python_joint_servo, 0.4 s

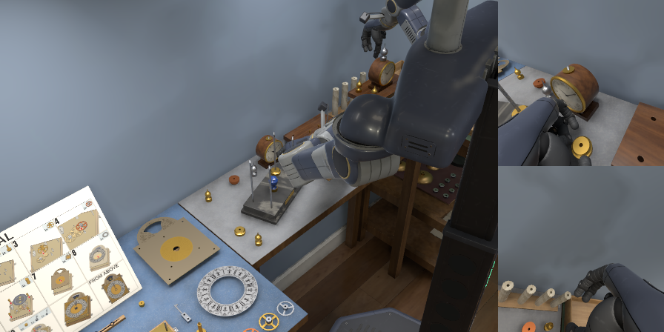R joints 85 50 -44 95 34 -91 11, 402 -576 1063, 0 0 -100, 79 -61 0, 37, tips 15 21 124, 23 72 125, 6 73 125, -10 41 66, -22 39 59. L joints -34 52 -76 44 8 -78 141, 479 -194 831, 29 -31 -91, -76 -65 -2, 25, tips 16 -19 106, 17 -74 108, 6 -43 74, -10 -40 66, -21 -39 59. Torso joints 661. Base. Camera -199 930 1889, 47 -61 -63, -82 -57 -7
right.servo_j([1.486, 0.878, -0.775, 1.655, 0.596, -1.580, 0.184])
right.gripper.move(0.037)
right.move_thumb(0.015, 0.021, 0.124)
right.move_index(0.023, 0.072, 0.125)
right.move_middle(0.006, 0.073, 0.125)
right.move_ring(-0.010, 0.041, 0.066)
right.move_little(-0.022, 0.039, 0.059)
left.servo_j([-0.599, 0.910, -1.331, 0.762, 0.134, -1.363, 2.464])
left.gripper.move(0.025)
left.move_thumb(0.016, -0.019, 0.106)
left.move_index(0.017, -0.074, 0.108)
left.move_middle(0.006, -0.043, 0.074)
left.move_ring(-0.010, -0.040, 0.066)
left.move_little(-0.021, -0.039, 0.059)
torso.move(0.661)
base.move(0.000, 0.000, 0.000)

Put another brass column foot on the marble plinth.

right.move_middle(0.006, 0.072, 0.125)
right.move_ring(-0.010, 0.040, 0.066)
left.servo_j([-0.617, 0.906, -1.323, 0.729, 0.140, -1.342, 2.463])
left.move_index(0.016, -0.075, 0.108)
left.move_middle(0.006, -0.044, 0.074)
left.move_little(-0.022, -0.039, 0.059)
